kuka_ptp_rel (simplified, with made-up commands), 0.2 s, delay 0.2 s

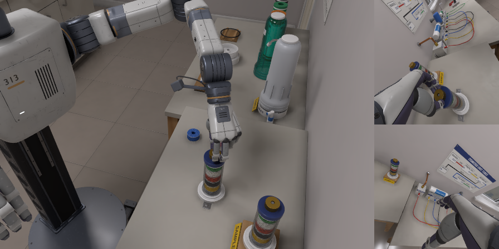R joints 120 60 -76 113 90 -98 52, 472 -257 416, 0 0 -100, 100 0 0, 96, tips 15 -12 123, 21 106 124, 4 106 125, -13 107 122, -28 104 102. L joints 111 51 -113 100 100 -44 2, 590 188 186, 0 0 -100, -73 68 0, 22, tips 15 -28 124, 23 -66 125, 5 -64 125, -10 -42 56, -22 -42 51. Torso joints 673. Base. Camera 843 -304 800, -42 60 -68, 81 58 1

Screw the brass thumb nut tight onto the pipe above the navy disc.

R: PTP_REL {A1 0.02, A2 -0.16, A3 -0.02, A4 -0.03, A5 -0.02, A6 -0.04, A7 0.10}
L: PTP_REL {A1 -4.60, A2 -3.41, A3 5.80, A4 -8.69, A5 8.16, A6 -11.33, A7 -21.78}
L: GRIP(7.1)
